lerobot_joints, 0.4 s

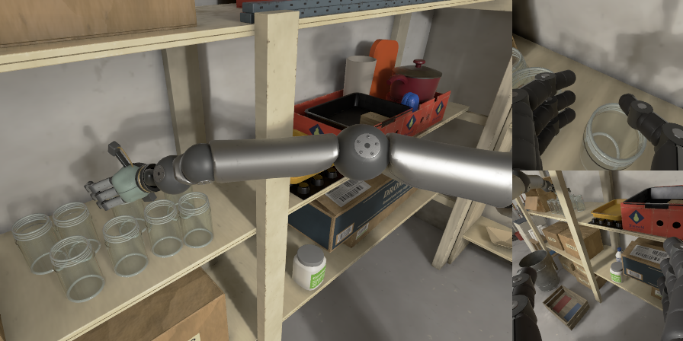R joints 45 45 -18 114 -65 31 165, 484 -58 1202, -2 99 -17, 99 -1 -13, 126, tips 0 -75 145, 23 74 147, 0 74 147, -23 74 147. L joints 138 73 90 30 33 -9 -53, 208 1120 1142, 37 84 -39, 93 -37 9, 45, tips 0 32 145, 23 -31 147, 0 -31 147, -23 -31 147. Torso joints 727. Camera -403 717 1568, 85 8 -52, 8 -100 -1
{"right_j1.pos": 45.3, "right_j2.pos": 45.1, "right_j3.pos": -18.2, "right_j4.pos": 114.3, "right_j5.pos": -64.8, "right_j6.pos": 31.2, "right_j7.pos": 164.8, "right_grip.pos": 100, "right_thumb_x.pos": 0.0, "right_thumb_y.pos": -75.3, "right_thumb_z.pos": 145.1, "right_index_x.pos": 23.0, "right_index_y.pos": 73.6, "right_index_z.pos": 146.7, "right_middle_x.pos": 0.0, "right_middle_y.pos": 73.6, "right_middle_z.pos": 146.7, "right_ring_x.pos": -23.0, "right_ring_y.pos": 73.6, "right_ring_z.pos": 146.7, "left_j1.pos": 138.0, "left_j2.pos": 73.0, "left_j3.pos": 89.9, "left_j4.pos": 29.7, "left_j5.pos": 32.8, "left_j6.pos": -8.7, "left_j7.pos": -53.3, "left_grip.pos": 36, "left_thumb_x.pos": 0.0, "left_thumb_y.pos": 31.9, "left_thumb_z.pos": 145.2, "left_index_x.pos": 23.0, "left_index_y.pos": -30.8, "left_index_z.pos": 146.5, "left_middle_x.pos": 0.0, "left_middle_y.pos": -31.0, "left_middle_z.pos": 146.8, "left_ring_x.pos": -23.0, "left_ring_y.pos": -31.0, "left_ring_z.pos": 146.6, "t1.pos": 726.9}

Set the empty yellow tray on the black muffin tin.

{"right_j1.pos": 45.4, "right_j2.pos": 45.0, "right_j3.pos": -18.3, "right_j4.pos": 114.2, "right_j5.pos": -64.8, "right_j6.pos": 31.2, "right_j7.pos": 164.8, "right_grip.pos": 100, "right_thumb_x.pos": 0.0, "right_thumb_y.pos": -75.3, "right_thumb_z.pos": 145.1, "right_index_x.pos": 23.0, "right_index_y.pos": 73.6, "right_index_z.pos": 146.8, "right_middle_x.pos": 0.0, "right_middle_y.pos": 73.6, "right_middle_z.pos": 146.8, "right_ring_x.pos": -23.0, "right_ring_y.pos": 73.6, "right_ring_z.pos": 146.8, "left_j1.pos": 141.2, "left_j2.pos": 69.3, "left_j3.pos": 87.5, "left_j4.pos": 34.7, "left_j5.pos": 35.5, "left_j6.pos": -7.1, "left_j7.pos": -57.6, "left_grip.pos": 64, "left_thumb_x.pos": 0.0, "left_thumb_y.pos": 51.5, "left_thumb_z.pos": 145.3, "left_index_x.pos": 23.0, "left_index_y.pos": -50.0, "left_index_z.pos": 146.6, "left_middle_x.pos": 0.0, "left_middle_y.pos": -49.7, "left_middle_z.pos": 146.9, "left_ring_x.pos": -23.0, "left_ring_y.pos": -49.7, "left_ring_z.pos": 146.6, "t1.pos": 726.3}
